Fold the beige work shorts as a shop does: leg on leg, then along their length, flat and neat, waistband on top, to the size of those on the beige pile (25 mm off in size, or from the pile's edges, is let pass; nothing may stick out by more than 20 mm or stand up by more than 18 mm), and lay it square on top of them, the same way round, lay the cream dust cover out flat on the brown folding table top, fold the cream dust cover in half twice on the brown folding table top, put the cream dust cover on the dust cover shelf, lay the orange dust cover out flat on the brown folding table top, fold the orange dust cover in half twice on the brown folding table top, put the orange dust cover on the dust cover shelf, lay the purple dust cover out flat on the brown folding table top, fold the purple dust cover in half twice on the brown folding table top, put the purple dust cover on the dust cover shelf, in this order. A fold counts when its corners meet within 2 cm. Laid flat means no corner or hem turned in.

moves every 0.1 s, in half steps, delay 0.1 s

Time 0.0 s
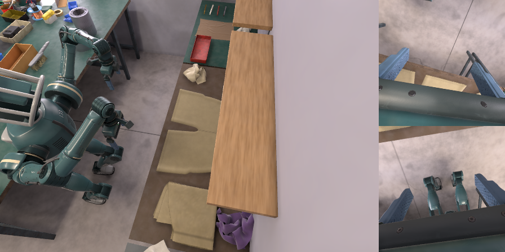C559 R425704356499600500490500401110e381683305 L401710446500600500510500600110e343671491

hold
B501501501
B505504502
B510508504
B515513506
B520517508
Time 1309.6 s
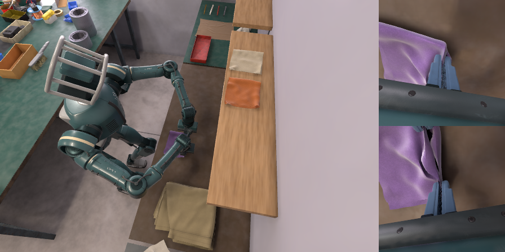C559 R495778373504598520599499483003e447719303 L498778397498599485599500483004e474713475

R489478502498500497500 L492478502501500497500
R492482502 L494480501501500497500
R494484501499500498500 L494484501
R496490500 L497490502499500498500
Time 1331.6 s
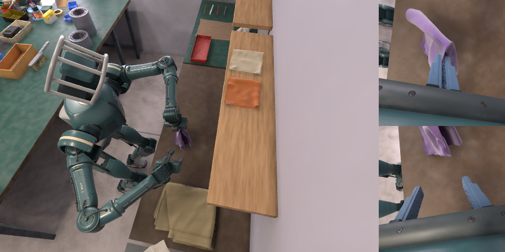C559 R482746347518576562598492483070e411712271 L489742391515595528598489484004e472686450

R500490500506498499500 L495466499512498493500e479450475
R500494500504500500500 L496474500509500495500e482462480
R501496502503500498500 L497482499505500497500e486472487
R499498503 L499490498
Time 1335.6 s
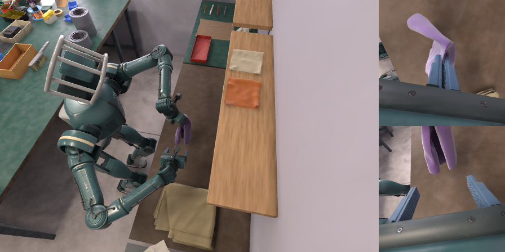C559 R487740357514561578598500483085e417715274 L494730393535592519573486433004e468675458

R504496507504500500500 L505496501500512500500
R503498505 L503498501500508500500
L500498500500504500500
hold
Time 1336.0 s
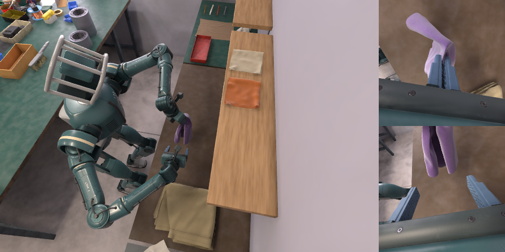C559 R488740358514559579598500483085e418716274 L494730393537592516567486427004e468675459

hold
hold
hold
hold
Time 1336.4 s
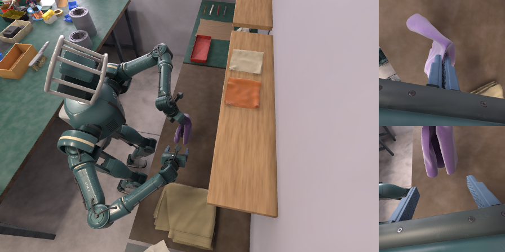C559 R488740359514559579598500483085e418716274 L494730393537592516567486427004e468675459

hold
hold
hold
hold
hold
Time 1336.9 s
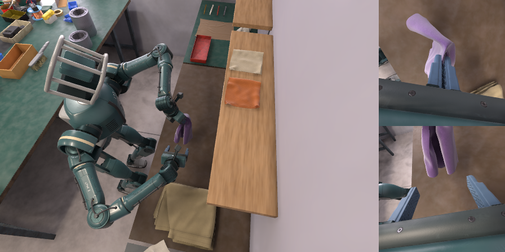C559 R488740359514559579598500483085e418716274 L494730393537592516567486427004e468675459

hold
R499500491 L495500496500498500500
R496500481 L491502492498494501500
R492498470498500501500 L486502487498492501500
R491498464497500502500 L482502485499490503500
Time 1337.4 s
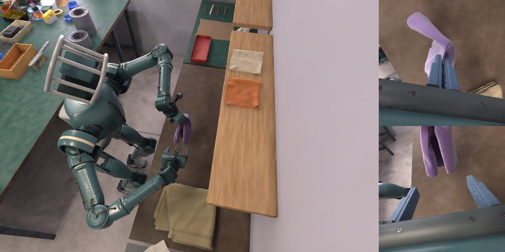C559 R488740356514560579598500483085e416716273 L493730392536592516569486429004e468675457

R491498461496500500500e483488491 L480502481499488503500
R490500462496500500500 L480502481497486502500
R490500462494500501500 L480504481497486502500
R489502460 L480504481497486502500
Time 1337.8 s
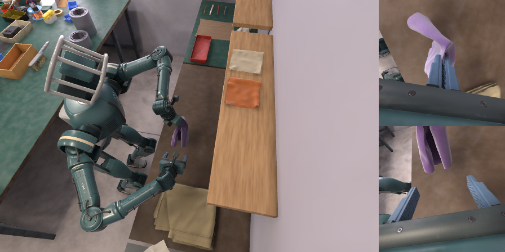C559 R485739347514562577598500482085e411714271 L489730388533593518576486436004e468675453

R490500459496500500500 L480506481497486502500
R490500459494500501500 L480506481497484502500
R491500461492500502500 L478506478498480504500e495496471
R492500466492500502500 L477508476498478504500
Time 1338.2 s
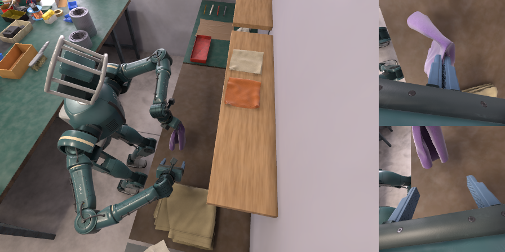C559 R483739339513566574598500482085e407713269 L485732384529594519583486446004e468675447

R493500476492500502500 L477512476495476503500
R496500486494500501500 L478516478493476504500
L480520477493478504500
L480526477492480502500
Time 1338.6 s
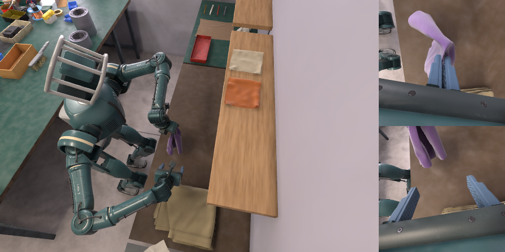C559 R482739334512569571598501482085e406713269 L480735378522595521592486463004e468677441

L484530479492482502500
L486534483493482504500
R501502502497500499500 L493536492493484504500
R502504503494500501500 L499536503491488505500
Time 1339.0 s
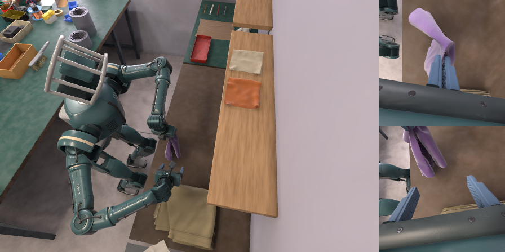C559 R482739334512570571598501482085e406713269 L476741374518597518596487477004e469681439

R505506509494500501500 L508532514491492505500e510510525
R506506510494500501500 L513528523494496506500e510510529
R506508510494500501500 L515524526
R507508512494500501500 L516524528497500502500
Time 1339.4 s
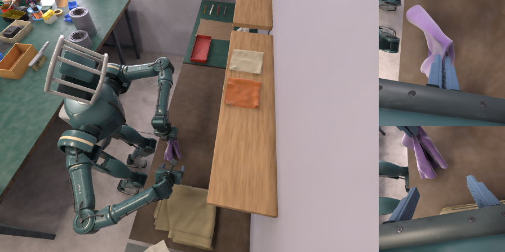C559 R483741336512573567598500482085e409712270 L478748377513598514598489482004e471684445

R507508512496500500500 L518520527495498503500
R507508512496500500500 L518518527
R507506512496500500500 L517516525498500504500
R506504510497500502500 L515514522
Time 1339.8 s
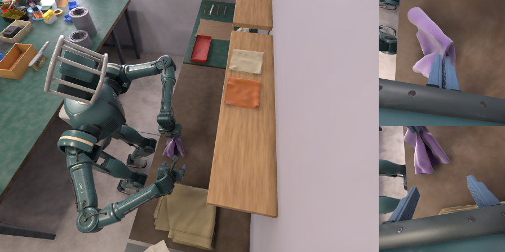C559 R485742338511575565598500482085e412712271 L482753383512599512598490483004e473687452

R506504506 L512512516
R505502504 L507508512500498500500
R501502502499500498500 L504502507
hold
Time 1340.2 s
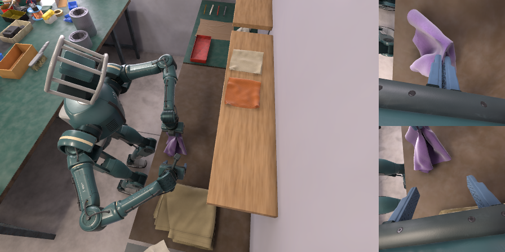C559 R486743340511576564598501483085e413712272 L484755387510599511598492484004e473688455

hold
hold
L500500500
hold
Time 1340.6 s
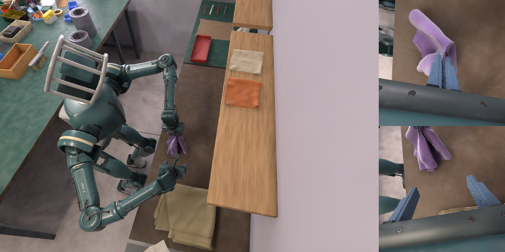C559 R486743340511577563598500483085e413712272 L484755387510599511598492484004e473688455

hold
hold
hold
hold
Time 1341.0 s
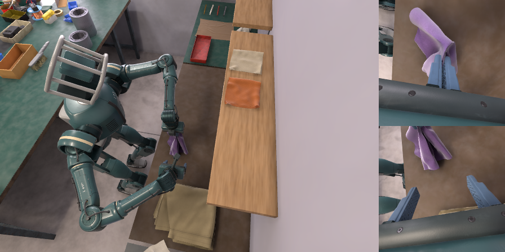C559 R486743340511577563598500483085e413712272 L484755387510599511598492484004e473688455

hold
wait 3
L498492497500502500500
R500498500503500501500 L496482493502504499500
R500496500504500500500 L493470492503506498500
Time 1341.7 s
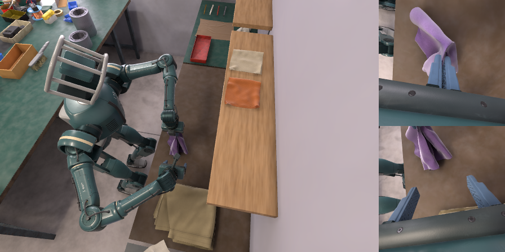C559 R486743340511576564598500483085e413712272 L484753386511599511598491482004e473687454

R501496497504500500500 L492462491505508497500
R500498500504500500500 L494456494508508498500
R500498500506500499500 L497456495508510498500e487470482
R499496503508500498500e494498497 L501458497507512496500
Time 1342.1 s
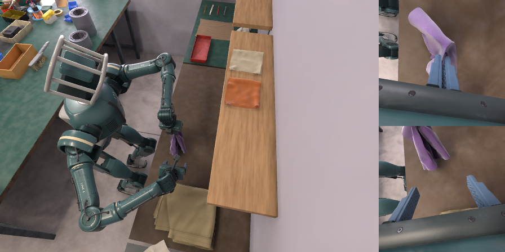C559 R486742340511573567598501483085e412713271 L483744385513598515596491475004e471682451

R501494506508500498500 L504460502508516493500
R503494512506498499500 L511462507508520493500
R505494520509500499500 L516464512508524493500
R504494528509500499500 L521466513506524494500
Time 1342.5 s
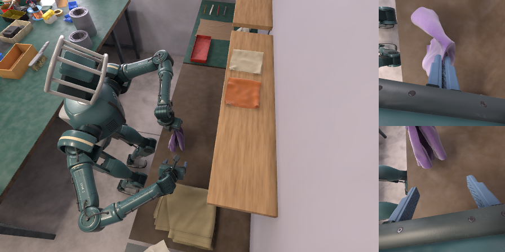C559 R486741342512569571598501483085e412713271 L485735386521596518591488461004e469677451

R502496531509500499500 L523472516506524494500
R505496532508500498500 L523480516508524493500
R507498533510500497500 L522486515508526493500
R507498535511500498500 L521490513506526494500
